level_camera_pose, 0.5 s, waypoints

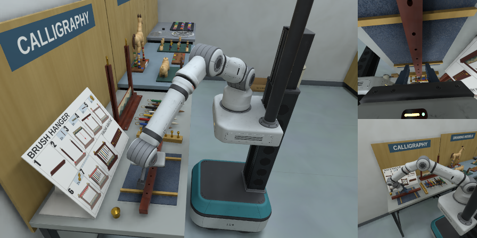R -86 619 616, 5 79 61, -100 0 7, 42. Base. Camera 687, 1 56 83, 100 -2 0
R478655404505579561400500507042 B500500500

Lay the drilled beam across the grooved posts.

R478665403
